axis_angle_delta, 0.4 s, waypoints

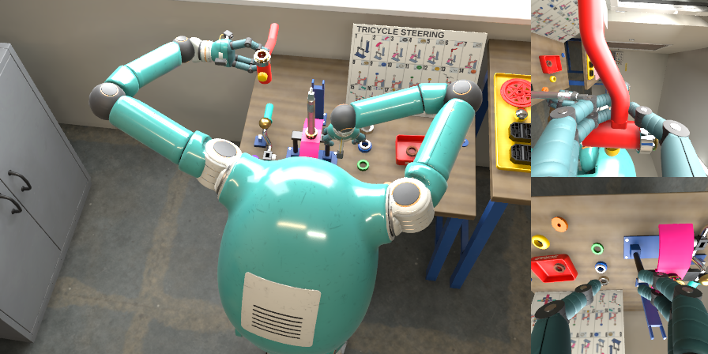R 406 -15 194, 35 5 -94, -16 99 0, 51, tips 0 -34 145, 12 34 147, -12 33 147. L 458 231 444, 14 -99 0, 0 0 100, 19, tips 0 18 145, 12 -18 145, -12 -17 145. Base. Camera -630 -194 1704, 48 21 -85, 29 -95 -7

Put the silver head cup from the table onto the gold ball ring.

right position: 15.2 -3.4 -5.4; rotation: -0.21 0.92 0.33 16.6; gripper: 5.2; thumb: 0.0 0.0 0.0; index: 0.0 0.1 0.0; middle: 0.0 0.1 0.0
left position: 0.0 0.0 0.1; rotation: -0.34 0.86 -0.38 0.1; gripper: 0.4; thumb: 0.0 -2.5 -1.1; index: 0.0 2.2 -0.9; middle: 0.0 2.0 -0.8
